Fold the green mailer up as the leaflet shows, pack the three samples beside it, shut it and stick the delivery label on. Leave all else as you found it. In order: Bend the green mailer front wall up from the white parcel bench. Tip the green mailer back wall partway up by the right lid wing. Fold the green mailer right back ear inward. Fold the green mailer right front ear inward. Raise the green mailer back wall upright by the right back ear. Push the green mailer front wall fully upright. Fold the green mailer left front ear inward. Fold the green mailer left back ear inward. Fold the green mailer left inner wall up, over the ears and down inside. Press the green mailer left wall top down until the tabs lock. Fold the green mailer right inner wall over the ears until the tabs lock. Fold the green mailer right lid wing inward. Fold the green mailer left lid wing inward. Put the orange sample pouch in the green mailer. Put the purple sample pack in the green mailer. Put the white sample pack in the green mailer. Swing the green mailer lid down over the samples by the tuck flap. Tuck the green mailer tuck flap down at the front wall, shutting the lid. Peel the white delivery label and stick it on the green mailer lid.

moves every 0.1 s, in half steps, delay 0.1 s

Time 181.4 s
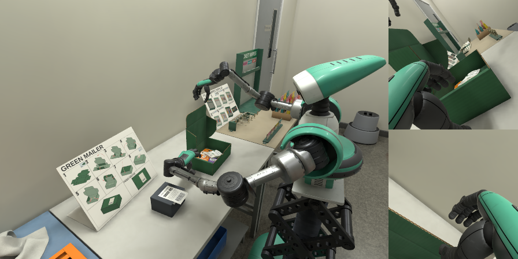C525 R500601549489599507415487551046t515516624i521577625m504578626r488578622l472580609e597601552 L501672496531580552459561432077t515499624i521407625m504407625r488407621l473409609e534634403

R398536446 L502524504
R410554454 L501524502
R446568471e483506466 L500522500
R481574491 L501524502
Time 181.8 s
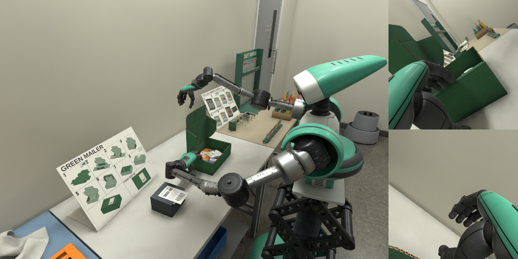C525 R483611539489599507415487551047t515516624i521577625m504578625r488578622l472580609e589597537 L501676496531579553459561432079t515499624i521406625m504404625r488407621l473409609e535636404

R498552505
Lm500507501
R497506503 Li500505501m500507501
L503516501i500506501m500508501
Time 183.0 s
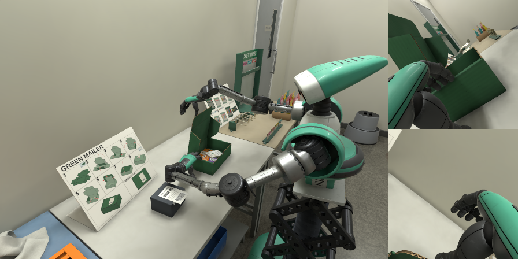C525 R499619530484598509415482550089t515495625i521599626m504600626r488600622l472599605e597611551 L501677496532577555460564434081t515499624i521404625m504402625r488406621l473409608e535638406

R578540453t501484494i500506498 Li500512502m500517500
R572550456t500488495i500504499m500502500r500502500 Li500513502m500518500
R568562460t500494497 L503528501i500513502m500519500
R560572463t501497499 Li500514501m500520499
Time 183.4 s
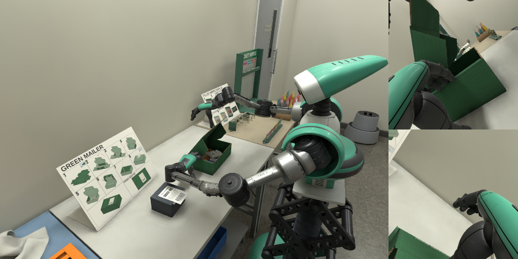C525 R515628521484598509416481550096t516482620i521606624m504606625r488607621l472604602e603619557 L501677496532577555460564434081t515499624i521404625m504402625r488406621l473409608e535638406

R552578469498500496500t501502501 Li500514501m500520499
R545584472498500494500t501504502e526540510 Li500515501m500521499
R536588478t502506503e525538509 Lm500521499
R528590484498500496500t502507503e524540505 Lm500522498
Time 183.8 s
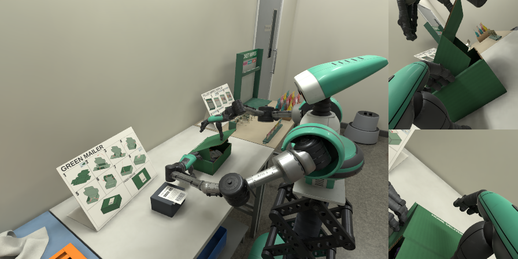C525 R524643515485599508415483550096t516484621i521606624m504606625r488607621l472604602e609628559 L501677497532577555460564434080t515499624i521405625m504403625r488407621l473409608e535638406

R519588489498500496500t501508502e525538502 Li499515501
R514580492498500496500t499508502e522532499 Lm500523498
R507560495
R501532497499500498500t498504501 Li500515501m500523498
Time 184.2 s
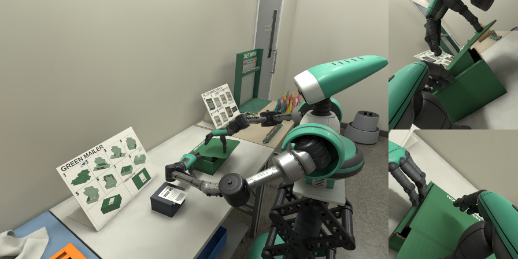C525 R529660512487599507415485551096t518492624i521606624m504606625r488607621l472604602e613635559 L501677497532577555460564434078t515499624i521407625m504405625r488407621l473409608e535638406

hold
Rt499501500 Lm501523498
Rt499499499 Lm501524497
Rt498498499
hold
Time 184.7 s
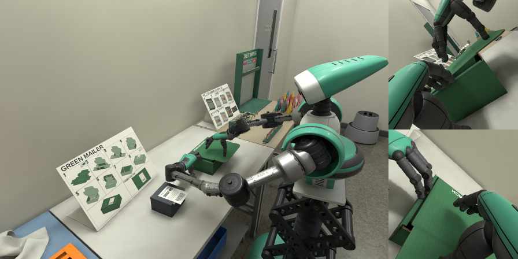C525 R530662512488599507415486551096t516494624i521606624m504606625r488607621l472604602e613636559 L501677497532577555460564434078t515499624i521407625m504405625r488407621l473408608e535638406

R493502503 Lm500524497
R491502504 Lm500525497
hold
Li501514501
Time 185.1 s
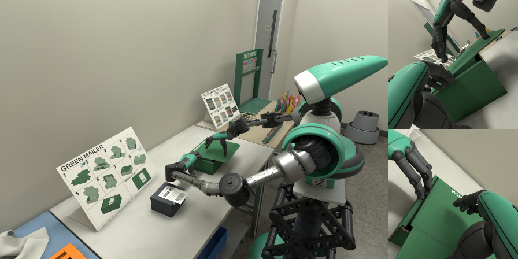C525 R529662512488599507415486551096t515492623i521606624m504606625r488607621l472604602e613636559 L501676497532577555460564435077t515499624i521408625m504406625r488407621l473408608e535638406

Rt500501500 Lm501525497
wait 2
Li500513501m500526496
Rt501501500
hold
R497512499501500502500 L499536498m501526496
R503534497506500508500 L498540496
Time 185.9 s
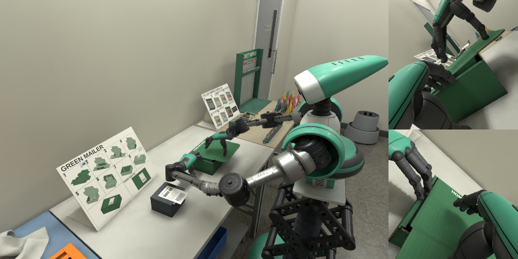C525 R529662512487599508415485551096t515492623i521606624m504606625r488607621l472604602e613636559 L501676497532577555460564435077t515499624i521408625m504406625r488407621l473408608e535638406

R507552497513500520500 L498542496i500512501
R503556501522502536500
R493548505525500544500e523524503 Lm500527496
R483530507521498533500e512512503 L499542498
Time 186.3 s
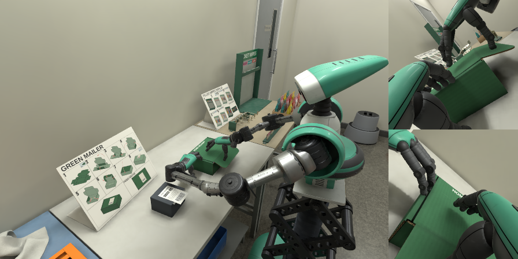C525 R530669512470594518420465549096t516493623i521606624m504606625r488607621l472604602e618641559 L501677497532576556460565435077t515499624i521408625m504406625r488407621l473408608e535638407

R479512511512500519500e505502502
Lm501527496
R492516508t502503501
R513518494500500500500 Lm502528495
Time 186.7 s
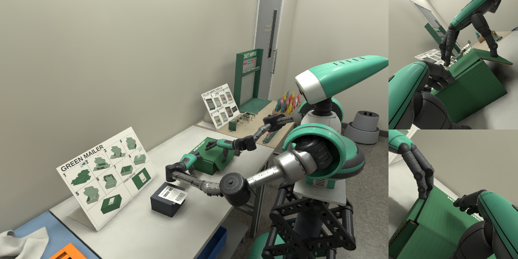C525 R529669512459588524424453545096t514490622i521606624m504606625r488607621l472604602e618641559 L502677497532576556460565435077t515499624i520408625m503406625r488407621l473408608e535638407

R532518484498500496500t503503501
R544514475498500494500
R542504476498500496500e503508497 Li501512501
R526492484500500500500
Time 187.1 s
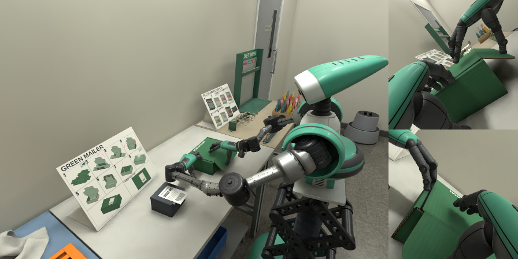C525 R537671508462590522423456546096t517493623i521606624m504606625r488607621l472604602e620643559 L501677497533576556460565435077t515499624i521408625m504406625r488407621l473408608e535638407

R508486494503502503500 Lm501529495
R499492498t499498500
Rt498496500 Li500511501m500529495
hold
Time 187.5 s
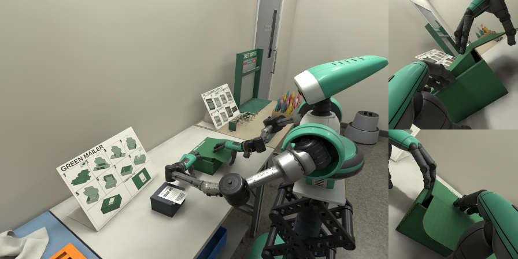C525 R539669507461589524424454546096t516490623i521606624m504607625r488607621l472604602e620643559 L501677497533576556460565435077t515499624i522407625m505406625r488407621l473408608e535638407

Rt499497500 Li499511502
Lm500530495
Rm500499501
R488506507500500500500
R476510515501500502500 Li500513501
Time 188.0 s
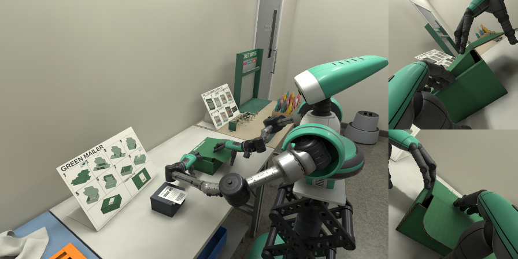C525 R539669507460589524424454546096t515487623i521606624m504607626r488607621l472604602e620643559 L501677497533576556460565435078t515499624i521406626m504406625r488407621l473408608e535638407

R470502517m500499500
R471488514501500502500 Li500513500
R470472517500500500500m500499500 Lm501531494
R465466519498500496500t500503501
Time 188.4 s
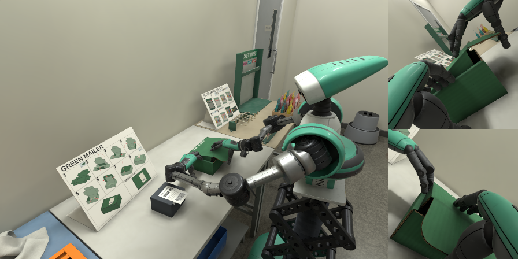C525 R534666510459588524425453546096t515485622i521606624m504606626r488607621l472604602e619642559 L501676497532576556460565435077t515499624i521407625m504406625r488407621l473407608e535638407

R458468524494500492500e485474506 L498544496
R451476528493500490500t501505502e485474504 L498544496m501530495
R444488533491500484500t501506502e483478501
R441502534489500479500t502508503m500499500e481484497
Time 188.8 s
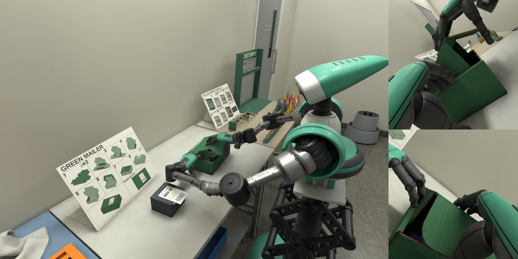C525 R526660515467592520421461547096t514480620i521609623m504609624r488608621l472604602e616637560 L501676497532576556460565435077t515499624i520408625m503407625r488407621l473407608e535638407

R440514537485502476500t502512505 Li501511501
R443524535484502472500t502514505i500496502m500495501
R460522524485502476500t501513504i499494502m500493502r500497501 Lm502529495
R479518511t501512504i499493503m500492502r500496502
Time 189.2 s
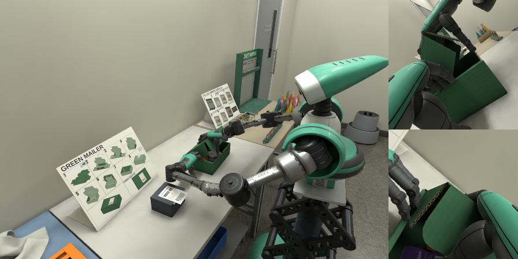C525 R518661519478597513417474550096t516487623i521609623m504610624r488609621l472604602e612634558 L501676497532576556460565435077t515499624i521408625m503407625r488407621l473407608e535638407

Ri500493503m500492502r500496501
Ri500493503m500492502r500496501 Lm502529496
Rm500492502
Rt500505501i500494502m500493502 Li501511502
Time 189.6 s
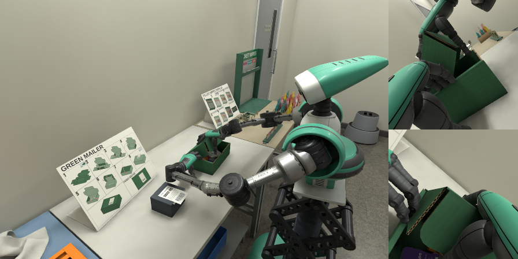C525 R518661519479597513417475550096t516491624i521607624m504608625r488607621l472604602e611634558 L501676497532576556460565435077t515499624i521408625m504407625r488407621l473407608e535638407

Rt499503501i500494502m500493502
Ri500494502r500498501
Rt499502501
Rt499507502i500493502m500496501l500499501 L501542497i500512501
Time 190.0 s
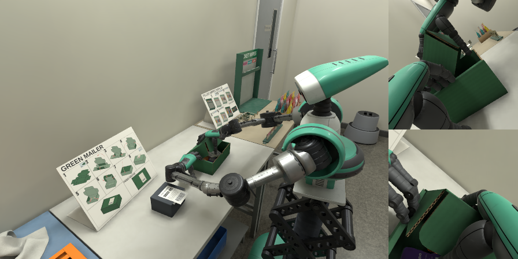C525 R518661519479597513417475550096t515489623i521606624m504606625r488606622l472604602e611634558 L501677497532576556461565435078t515499624i522406626m504406625r488407621l473407608e535638407

R493516505498496494500t500512503m500497501r500501500l500495503 L501534497
R492518506498494496500i500494502 L501524497
R494516502t500508502 L501522497
R500512500498498494500i500493502m500496500
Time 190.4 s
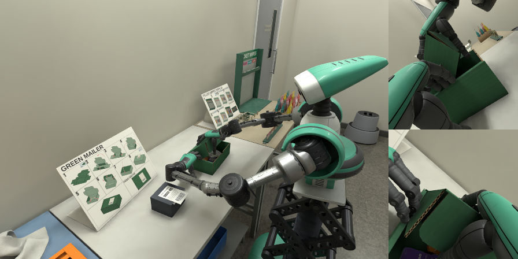C525 R517662519478597512416475548095t517496625i521605624m504606625r488606622l472599605e612635559 L501676497532577555460564434074t515499624i522411626m505410626r488407621l473407608e535638406

R506510498 Li500508500
R506512498t498503500r500499500 Li499507500m500524495
R506510498 Li499506500
R506510498 Li499505500m500523496
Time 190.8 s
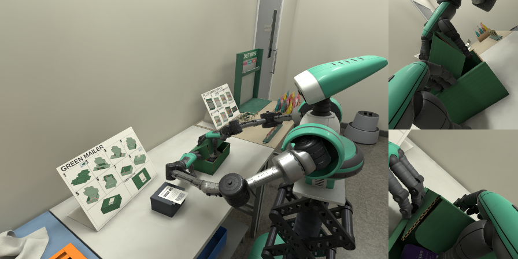C525 R519663519478597512416475548094t516495625i521604625m504605625r488606622l472599605e613635559 L502675497532577555460563434073t515499624i521411626m504411625r488407621l473407608e535637405

R507510495 Li500504500m501522496
R507510495 Li500503500m501521496
R507510497
R507510497 Li500502500m500521496
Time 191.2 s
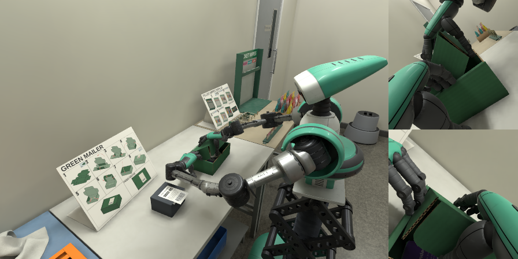C525 R520663518478597512416475548096t515495625i521606624m504607625r488606622l472599605e614636559 L501676497532577555460563434074t515499624i521410625m505410625r488407621l473407608e535637405

R509510496 Lm500520497
R508510494 L498528496i499502501
R508508494 Li499502501m499520498
R508508494 Li499502501m499520498
